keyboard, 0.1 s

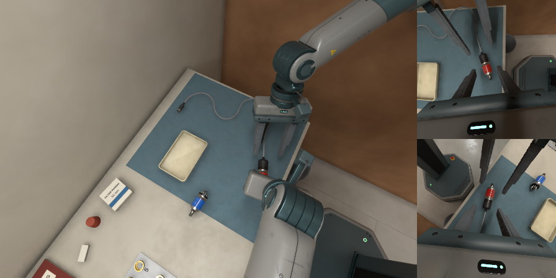R 165 573 211, -4 91 -41, -100 -2 5, 62. L 149 572 127, 11 91 40, 94 4 -35, 62. Camera 650, -2 92 40, 100 2 0

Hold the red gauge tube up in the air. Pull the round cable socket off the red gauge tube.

R> a1 f4 s2 e2 l1 L> d1 f4 w1 q3 l1
